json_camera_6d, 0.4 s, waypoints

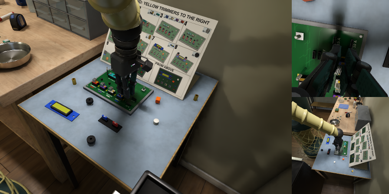R -68 -25 640, -8 71 70, -65 49 -57, 11. Base. Camera 494, 9 -71 -70
{"arm": {"position": [-0.068, -0.025, 0.640], "rotation": [0.754, 0.500, -0.426, -0.652, 0.495, -0.574], "gripper": 0.011}, "base": [0.000, 0.000, 0.000]}

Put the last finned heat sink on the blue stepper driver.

{"arm": {"position": [-0.080, -0.021, 0.644], "rotation": [0.834, 0.432, -0.343, -0.545, 0.554, -0.629], "gripper": 0.000}, "base": [0.000, 0.000, 0.000]}
